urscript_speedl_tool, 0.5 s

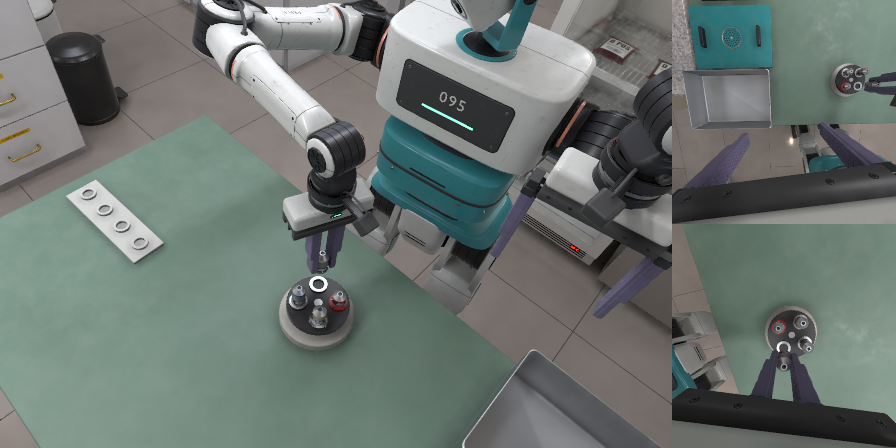R 43 693 471, 0 100 0, -90 0 -43, 22. L 320 491 333, 0 100 0, -81 0 59, 128. Base. Camera 824, 8 78 62, 100 -10 0

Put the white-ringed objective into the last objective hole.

speedl(in_tool([-0.003, -0.001, 0.068, 0.00, 0.00, 0.00]), a=5) # right
rq_move(254) # right
speedl(in_tool([0.000, 0.000, 0.000, 0.00, 0.00, 0.00]), a=5) # left
rq_move(0) # left
set_base([0.000, 0.000, 0.000])
